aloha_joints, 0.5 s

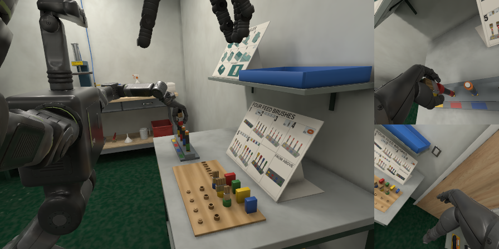R joints 154 73 -86 94 -81 114 -156, 323 -422 498, 1 0 -100, 100 -1 1, 96, tips 15 -12 123, 21 106 124, 4 106 125, -13 107 122, -28 104 102. L joints 118 85 -112 119 61 -71 63, 442 420 149, 0 -1 -100, -92 -39 1, 33, tips 14 -23 125, 24 -71 126, 6 -71 126, -10 -40 66, -22 -39 60. Torso joints 255. Base. Camera 255 -701 462, 19 94 -28, 97 -22 -7
[2.052, 1.476, -1.960, 2.077, 1.057, -1.233, 1.097, 0.35, 0.014, -0.023, 0.125, 0.024, -0.071, 0.126, 0.006, -0.071, 0.126, -0.010, -0.040, 0.066, -0.022, -0.039, 0.060, 2.680, 1.267, -1.500, 1.646, -1.419, 1.996, -2.720, 1.00, 0.015, -0.012, 0.123, 0.021, 0.106, 0.124, 0.004, 0.106, 0.125, -0.013, 0.107, 0.122, -0.028, 0.104, 0.102, 0.255, 0.000, 0.000, 0.000]

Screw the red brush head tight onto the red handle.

[2.079, 1.103, -2.062, 1.906, 1.203, -1.807, 2.198, 0.35, 0.014, -0.022, 0.125, 0.024, -0.071, 0.126, 0.006, -0.070, 0.126, -0.010, -0.040, 0.066, -0.021, -0.039, 0.060, 2.701, 1.261, -1.516, 1.637, -1.415, 1.996, -2.722, 1.00, 0.015, -0.012, 0.123, 0.021, 0.106, 0.124, 0.004, 0.106, 0.125, -0.013, 0.107, 0.122, -0.028, 0.104, 0.102, 0.252, 0.000, 0.000, 0.000]
